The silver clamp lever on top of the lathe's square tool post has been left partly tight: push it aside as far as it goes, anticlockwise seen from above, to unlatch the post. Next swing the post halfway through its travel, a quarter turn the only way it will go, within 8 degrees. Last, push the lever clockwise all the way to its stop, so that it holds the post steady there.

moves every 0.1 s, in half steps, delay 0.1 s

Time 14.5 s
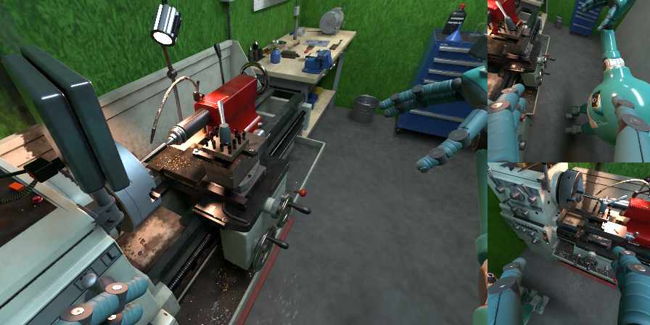C541 R566554331425565511507492599126t500425646i512574647m488574647e638579355 L491548258552564556583479448126t500575645i512426647m488426647e465567175

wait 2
Re494502504
Re488504507
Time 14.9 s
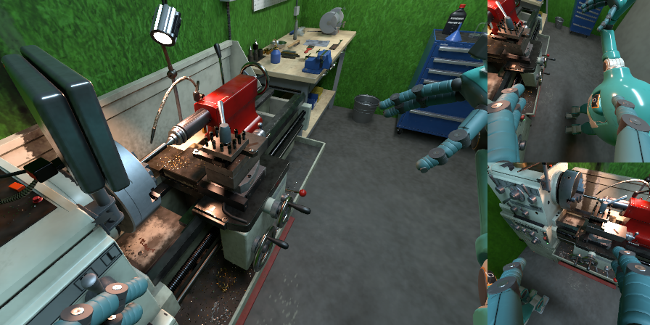C541 R566554331425565511507492599126t500425646i512574647m488574647e638579355 L491548258552564556583478448126t500575645i512426647m488426647e465567175

hold
Re486502507
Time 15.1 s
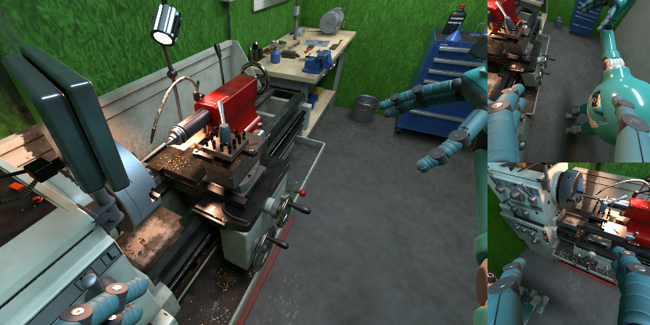C541 R566555331425565511507492599126t500425646i512574647m488574647e637579355 L491548258552564556583478448126t500575645i512426647m488426647e465567175

hold
Re486502507
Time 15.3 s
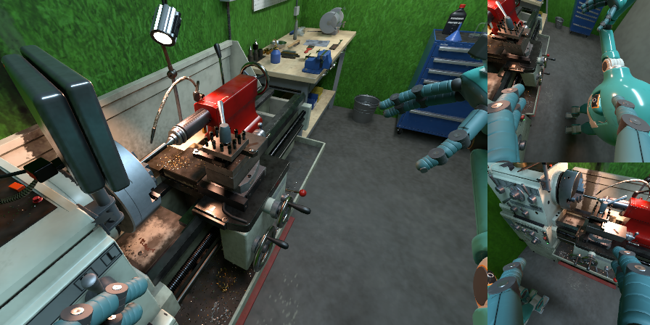C541 R566555331425565511507492599126t500425646i512574647m488574647e636579356 L491548258552564556583478448126t500575645i512426647m488426647e465567175

hold
Re484502507
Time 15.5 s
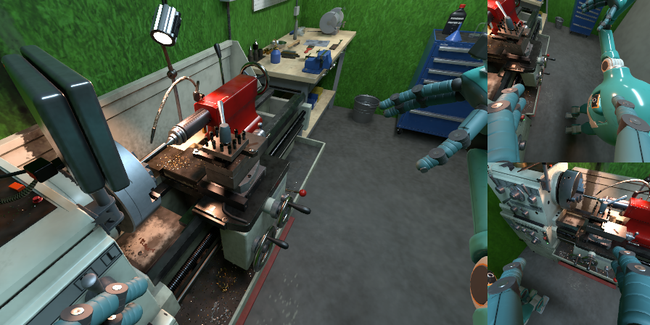C541 R566554331425565511507492599126t500425646i512574647m488574647e634580357 L491548258552564556583479448126t500575645i512426647m488426647e465567175

hold
Re483504509
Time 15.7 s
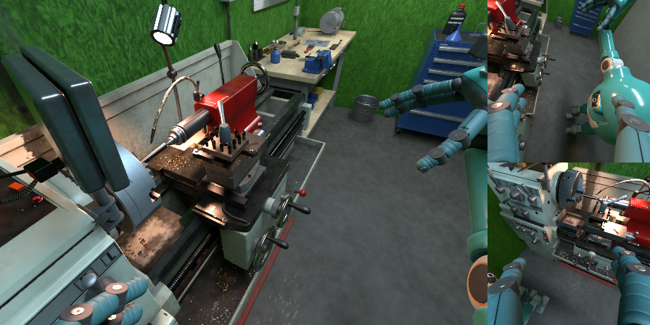C541 R566555331425565511507492599126t500425646i512574647m488574647e633580357 L491548258552564556583479448126t500575645i512426647m488426647e465567175

hold
Re481502509
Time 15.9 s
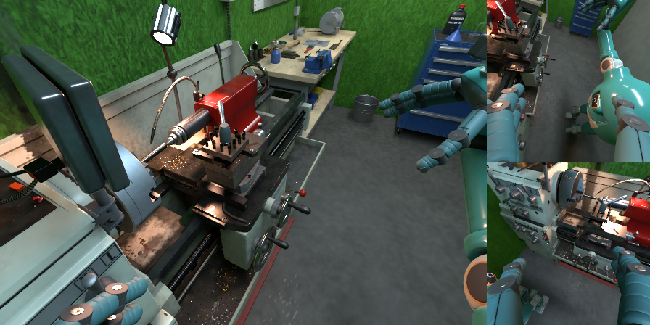C541 R566555331425565511507492599126t500425646i512574647m488574647e631580358 L491548258552564556583478448126t500575645i512426647m488426647e465567175

R496508502t500505500i500495500m500495500
R490518505502500502500
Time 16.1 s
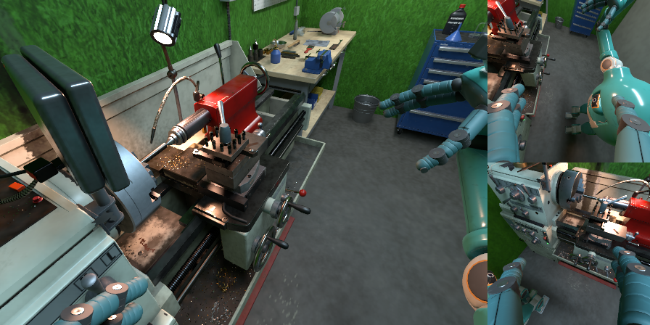C541 R566555331425565511507492599126t500425646i512574647m488574647e629581359 L491548258552564556583479448126t500575645i512426647m488426647e465567175

R479536515504500506500e479544517
R462552528507500512500t500508502i500495501m500495501e462570524
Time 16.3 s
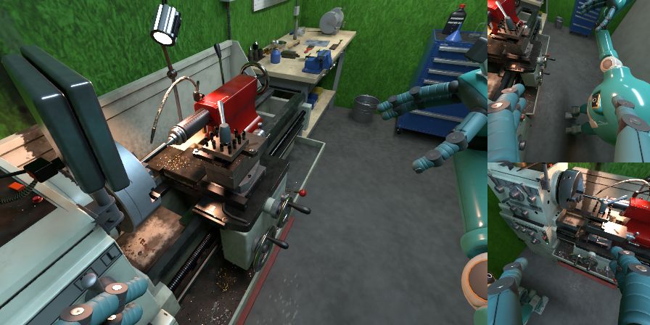C541 R565556331425565511507492599124t500429646i512570647m488570647e628582360 L491548258552564556583478448126t500575645i512426647m488426647e465567175

R445560541509502517500t500500499i500499500m500499500e458592523
R433554552511504521500t500508502i500493502m500493502
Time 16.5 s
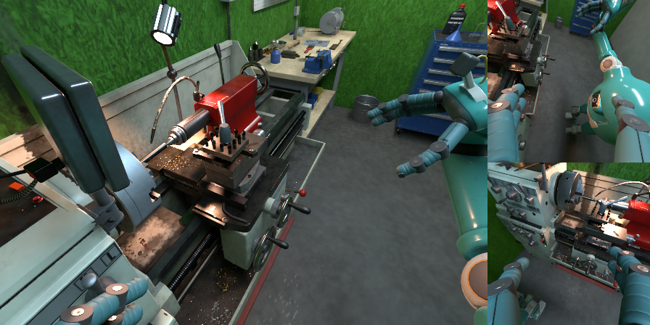C541 R561562334422561513508489599120t500431646i512568647m488568647e625590362 L491548258552564556583478448126t500575645i512426647m488426647e465567175

R426544558509506521500t500497499i500501499m500501499
R424536559505506516500i500502499m500502499
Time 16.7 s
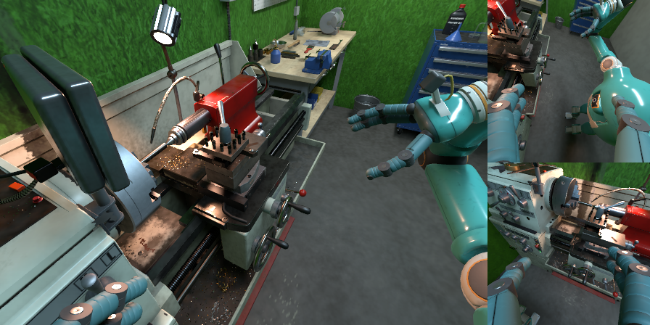C541 R553567340418554516510487599116t500433646i512566648m488566648e620600364 L491548258552564556583479448126t500575645i512426647m488426647e465566175

R422526563501510512500
R420518565498514506500
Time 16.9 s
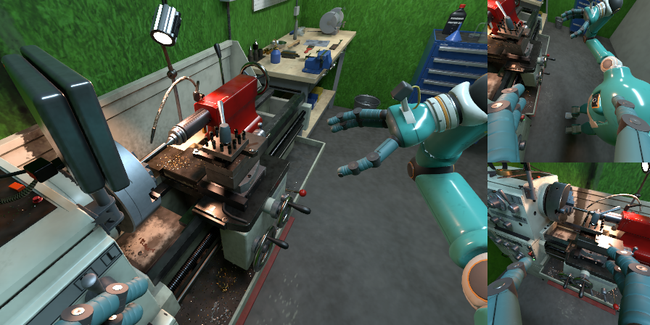C541 R545571346415549518513486598117t500433646i512566647m488566647e618608364 L491548258552564556583478448126t500575645i512426647m488426647e465567175

R418512565490516497500
R418506565485516491500
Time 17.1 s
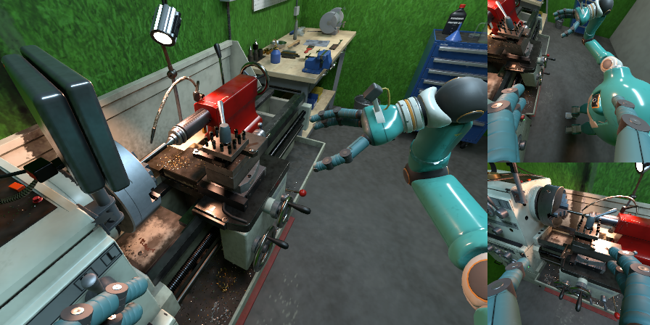C541 R536573353414547522518487598120t500431646i512568647m488568647e617610364 L491548258552564556583478448126t500575645i512426647m488426647e465567175

R420504563481518487500e490422505
R428502558481520485500e472426506
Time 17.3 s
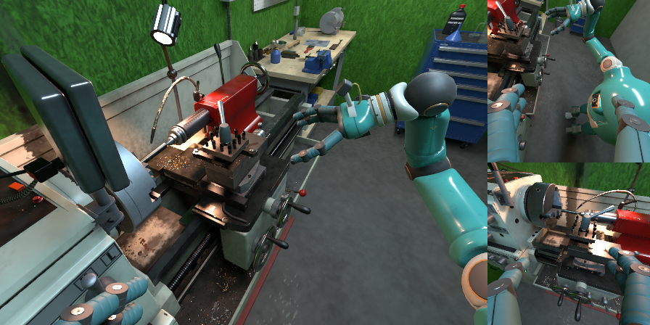C541 R525574361419553524524493597120t500431646i512568647m488568647e616600365 L491548258552564556583479448126t500575645i512426647m488426647e465567175

R439500552479520483500e447442507
R441498552479520483500e426454505
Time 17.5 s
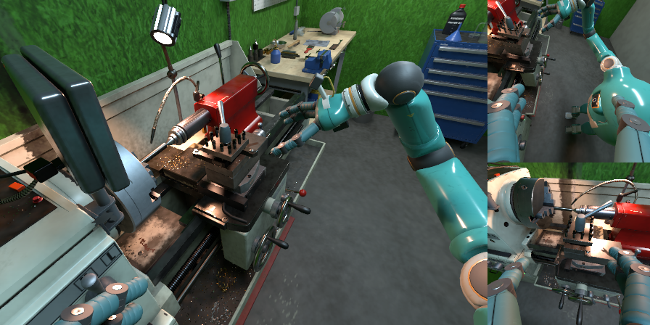C541 R518575367424560526531498595120t500430646i512568647m488568647e610593366 L491549258552564556583478448126t500575645i512426647m488426647e465567175

R439496550479520481500e412460502
R437502550479520479500e402466498
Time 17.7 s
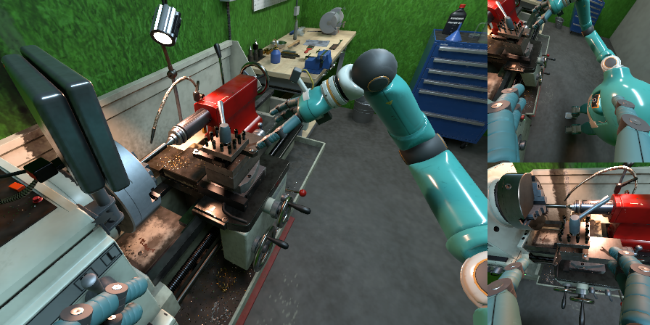C541 R511574372430567526537503593120t500430646i512568647m488568647e600589366 L491548258552564556583479448126t500575645i512426647m488426647e465566175

R435504552479520479500
R431500554479520479500
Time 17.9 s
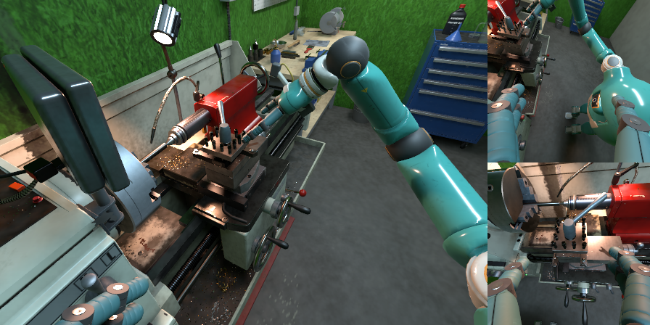C541 R506575376436573525542506590120t500430646i512568647m488568647e595588366 L491549258552564556583478448126t500575645i512426647m488426647e465567175

R426504556481520479500
R427510554487518483500
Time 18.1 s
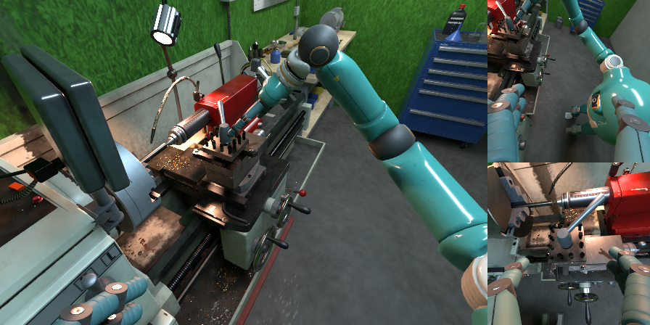C541 R497575383446581522551510586120t500430646i512568647m488568647e576582362 L491548258552564556583479448126t500575645i512426647m488426647e465567175

R429516552491514487500
R443520541494510494500
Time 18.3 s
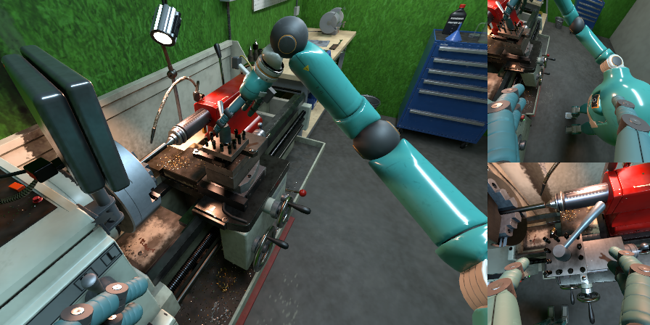C541 R489577389453586521556511582120t500430646i512568647m488568647e566577357 L491548258552564556583479448126t500575645i512426647m488426647e465567175

R462518526498506498500
R481512515
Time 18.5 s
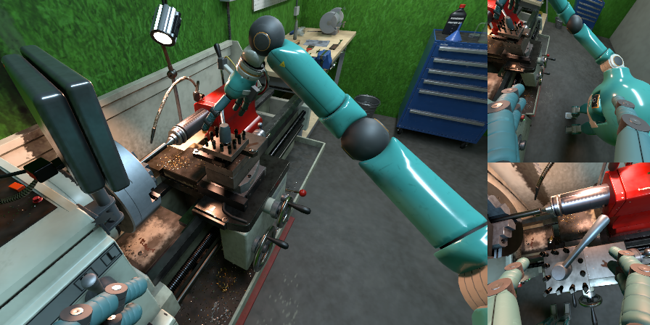C541 R484578392455587520558511580120t500430646i512568647m488568647e562576355 L491548258552564556583478448126t500575645i512426647m488426647e465567175

hold
R500502502500500500500
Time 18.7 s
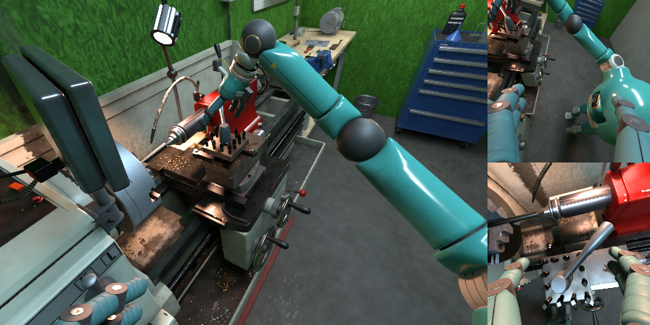C541 R481580393456587521559511580120t500430646i512568647m488568647e560575353 L491548258552564556583478448126t500575645i512426647m488426647e465567175

R500500502
hold
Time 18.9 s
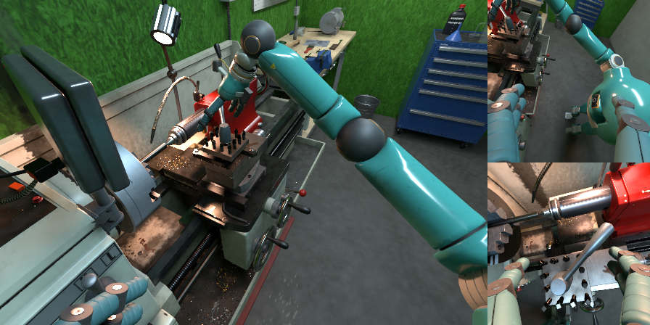C541 R481580393456587521559511580120t500430646i512568647m488568647e560575353 L491548258552564556583478448126t500575645i512426647m488426647e465567175

hold
R490500501502496504500
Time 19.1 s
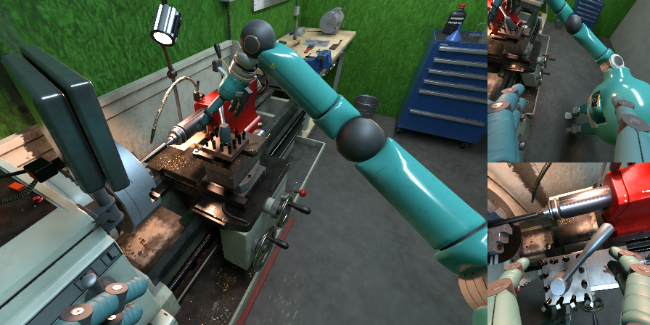C541 R481580393456587521559511580120t500430646i512568647m488568647e560575353 L491548258552564556583478448126t500575645i512426647m488426647e465567175

R480500501506492506500
R474500496506488506500
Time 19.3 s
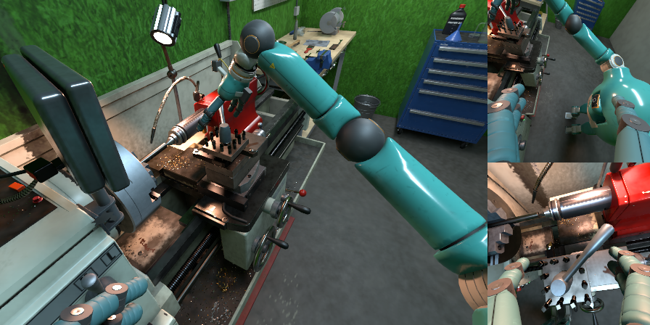C541 R480580394455587521558511580120t500430646i512568647m488568647e560575353 L491548258552564556583478448126t500575645i512426647m488426647e465567175

R470498492508486506500
R463498486507484508500
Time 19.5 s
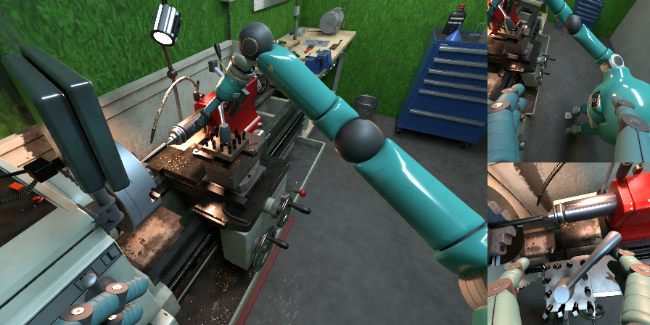C541 R477580393451585521554511584121t500430646i512569646m488568647e558575353 L491548258552564556583478448126t500575645i512426647m488426647e465567175

R455496477509480509500
R452496469510478507500i500496502
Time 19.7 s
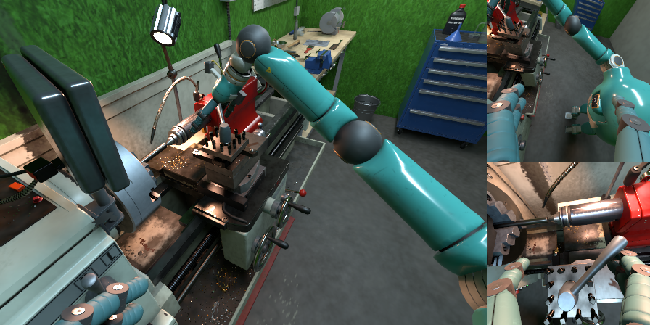C541 R473580392448583520549510587123t500430646i512572645m488568647e557576352 L491548258552564556583479448126t500575645i512426647m488426647e465567175

R450496461510478505500i500494502
R457498453508478500500i500491503
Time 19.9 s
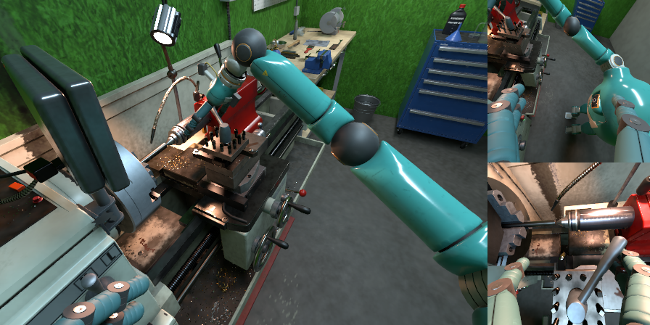C541 R469580389445581519542508590124t500430646i512575645m488568647e555577351 L491548259552564556583478448126t500575645i512426647m488426647e465567175

R463498448506478498500i500489503
R471498448506480496500i500488504
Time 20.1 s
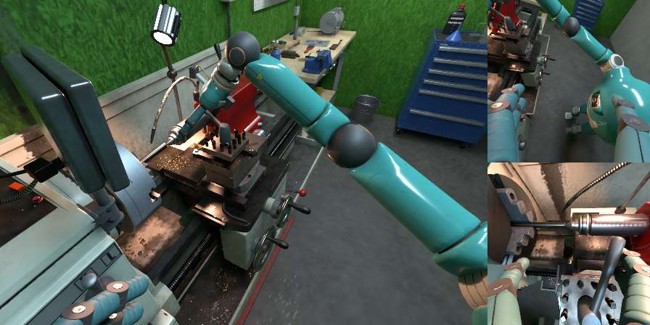C541 R465580385444581517536506593124t500430646i512575644m488568647e553577350 L491548259552564556583478448126t500575645i512426647m488426647e465567175

R479498451504482494500i500486504
R486496461502486494500i500486504
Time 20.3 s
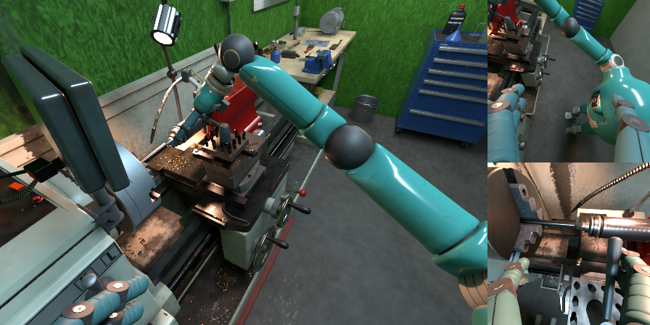C541 R463580381444581515531505595124t500430646i512574645m488568646e552577349 L491548259552564556583478448126t500575645i512426647m488426647e465567175

R492496469502490496500i500487503
R494498474502492496500i500488503m500498501
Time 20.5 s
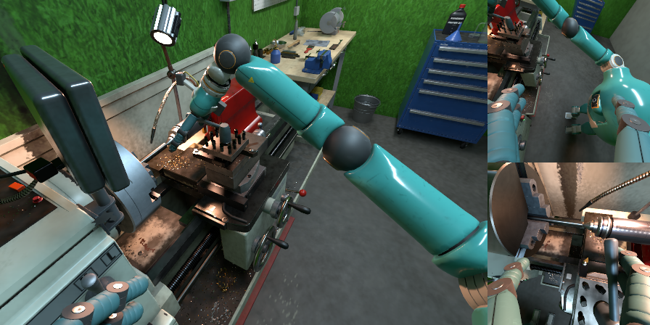C541 R461580377445583512526503596122t500430646i512569646m488569646e551576348 L491548258552564556583478448126t500575645i512426647m488426647e465567175

R496498476502492496500
Rm500497501
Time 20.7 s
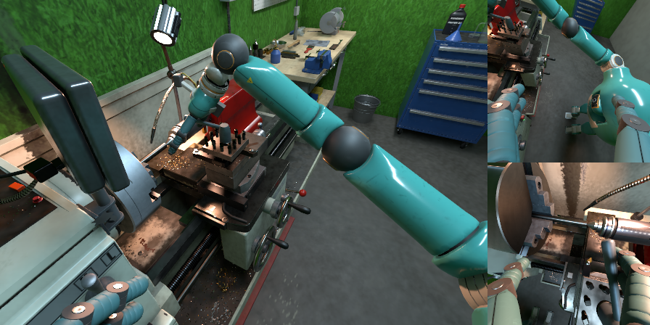C541 R461580376445583512525502597121t500430646i512568646m488570646e550576347 L491548259552564556583478448126t500575645i512426647m488426647e465567175

hold
hold
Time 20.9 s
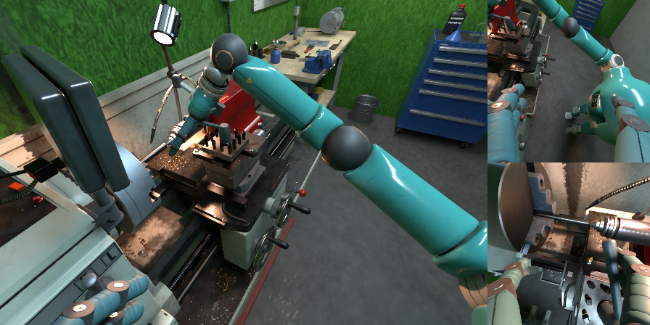C541 R461580375446583511523502597123t500430646i512569646m488571646e550576347 L491548259552564556583478448126t500575645i512426647m488426647e465567175

R510496493502490498500m500495502
R526496504504482494500i500488503m500494502
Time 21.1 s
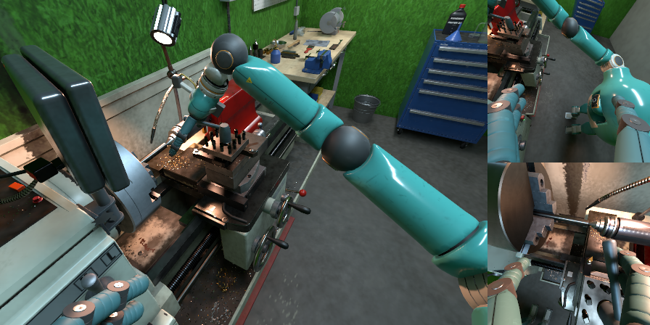C541 R461580375446583511523502597123t500431646i512569646m488571646e550576347 L491548259552564556583478448126t500575645i512426647m488426647e465567175

R547496517504474492500
R562496528507470490500m500499500
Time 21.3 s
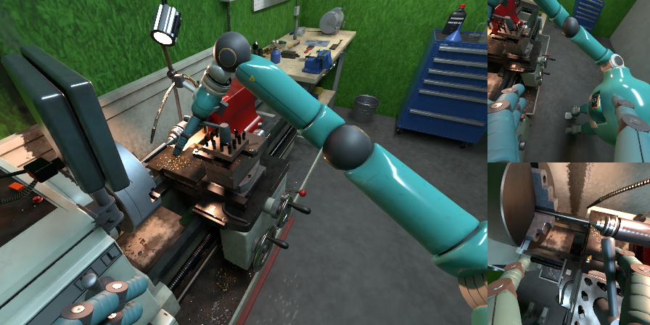C541 R465580376447584508514499599118t500431646i512565647m488566647e553575349 L491548258552564556583478448126t500575645i512426647m488426647e465567175

R572498535509468491500i500496501m500502499
R574500531509466489500i500506499
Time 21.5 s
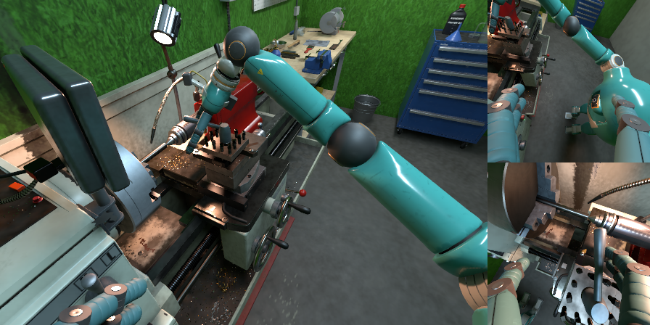C541 R472580379449586504503496600115t500431646i512559649m488566647e557575352 L491548258552564556583479448126t500575645i512426647m488426647e465567175

R575498525507466488500i500509498
R575498519507468486500
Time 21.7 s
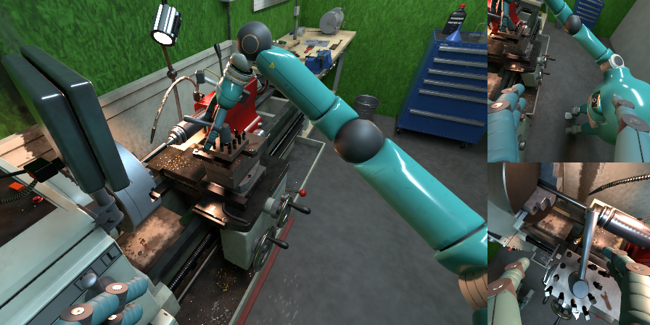C541 R478580382451587502493494600116t500431646i512559649m488567647e560575353 L491548258552564556583478448126t500575645i512426647m488426647e465567175

R577502515509468487500
R575508513509468487500i500502499
